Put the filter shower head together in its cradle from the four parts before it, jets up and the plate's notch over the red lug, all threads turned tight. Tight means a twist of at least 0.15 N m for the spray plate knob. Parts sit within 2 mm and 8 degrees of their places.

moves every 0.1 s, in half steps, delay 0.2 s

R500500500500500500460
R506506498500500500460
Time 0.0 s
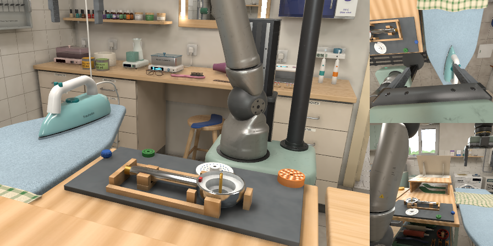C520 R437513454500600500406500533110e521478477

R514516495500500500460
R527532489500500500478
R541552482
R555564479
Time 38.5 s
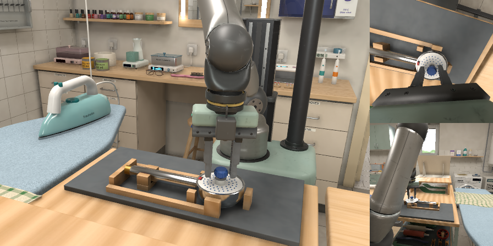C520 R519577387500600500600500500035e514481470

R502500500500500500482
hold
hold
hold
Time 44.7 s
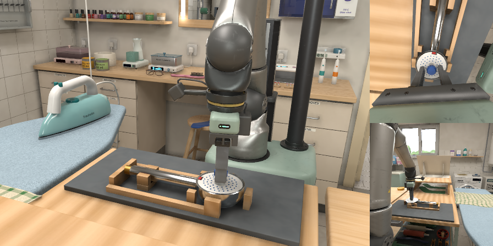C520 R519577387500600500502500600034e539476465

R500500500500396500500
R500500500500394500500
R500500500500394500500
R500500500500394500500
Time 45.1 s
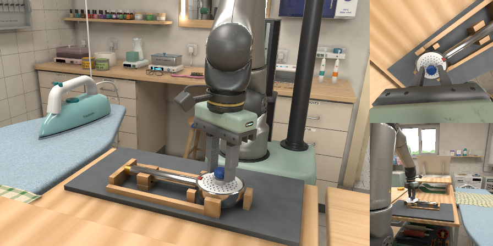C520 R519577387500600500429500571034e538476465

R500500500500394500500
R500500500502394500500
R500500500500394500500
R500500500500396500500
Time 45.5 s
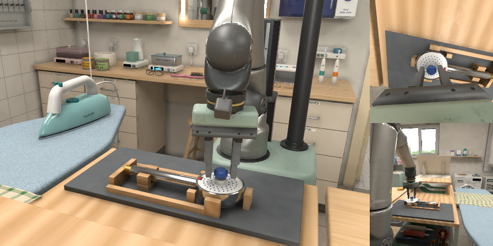C520 R519577387500600500400500497034e537476466

R500500502500396500500
R500500500500394500500
R500500500500394500500
R500500500500394500500
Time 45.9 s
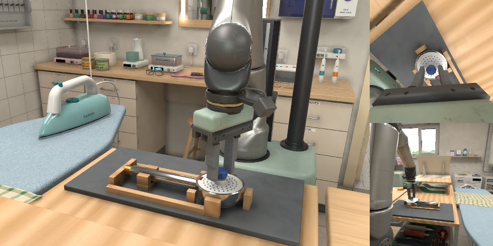C520 R519577387500600500433500426034e535476466

R500500500500394500500
R500500500498394500500
R500500500498394500500
R500500500500396500500
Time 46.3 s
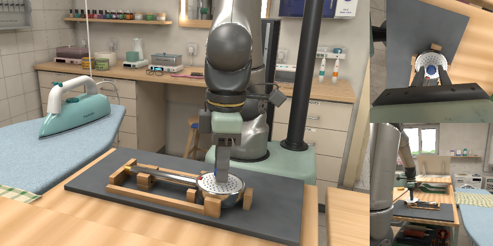C520 R519577387500600500508500400034e534477466

R500500500500396500500
R500500500500400500500
R500500500500426500500
R500500500500454500500
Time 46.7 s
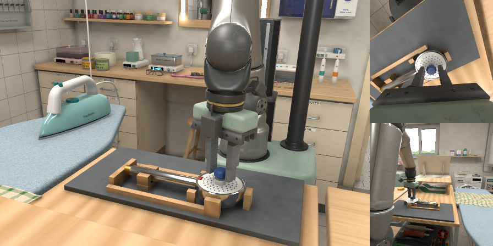C520 R519577387500600500577500437034e532477467

R500500500500466500500
R500500500500468500500e490502503
R500502500500470500500e466506506
R500502502500470500500e439512511
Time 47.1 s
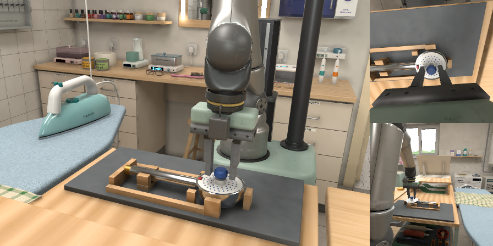C520 R519577387500600500595500469034e531477467

R498500502500466500500e415520513
R500500500500458500500e389536512
R500498498500460500500e391544510
R500498498498478500500
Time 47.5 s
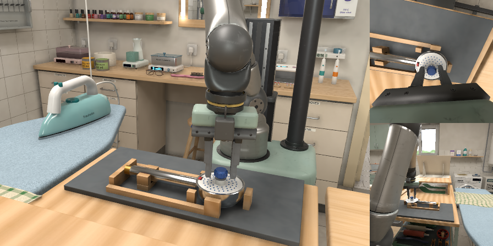C520 R519577388500600500600500495034e519480469

hold
hold
R500500500502500498482
hold
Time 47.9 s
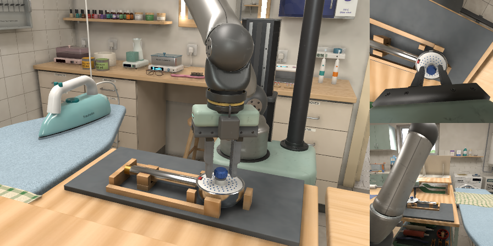C520 R519577387499600499600501510034e505485471

R498500500500500500500
R500500500
R500500500500510500500e494502502
R500500500500534500500e504498500
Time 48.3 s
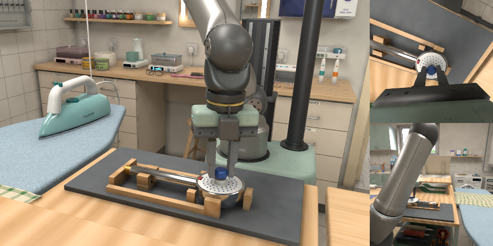C520 R519577387500600500600500510025e505485470

R500500500500562500500
R500500500500586500500
R500500500500598500500
R498500500500602500500
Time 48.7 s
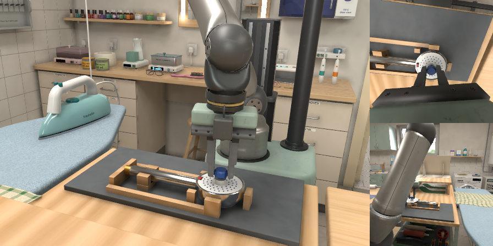C520 R519577387500600500597500476025e507484470

R498500500500604500500
R498500500500604500500
R498500500500604500500
R498500500500604500500
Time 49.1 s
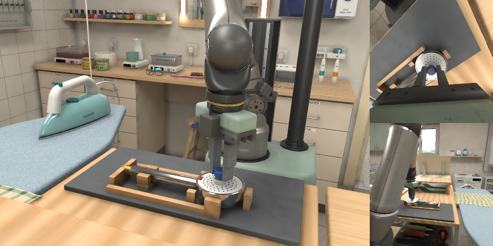C520 R519577387500600500551500414025e518480469

R498500500500604500500
R498500500502604500500
R498500500502604500500
R498500502500604502500
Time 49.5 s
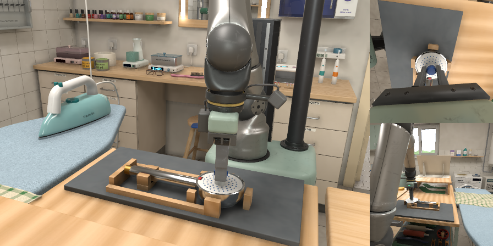C520 R519577387500600500474500404025e525478468

R498500502500604502500
R498500502502604500500
R498500502502604500500e504500496
R498500502500606500500
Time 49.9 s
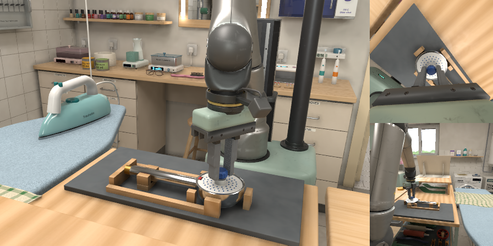C520 R519577387500600500412500452025e530477467

R500500502500604500500
R500500500500604500500
R500500500500604500500
R500500500500604498500
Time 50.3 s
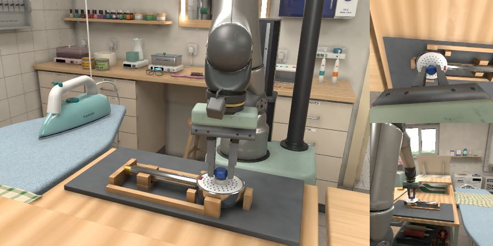C520 R519577387500600500405500530025e532477467

R500500500500604498500
R500500500500604500500
R500500500500604500500
R500500498500604500500
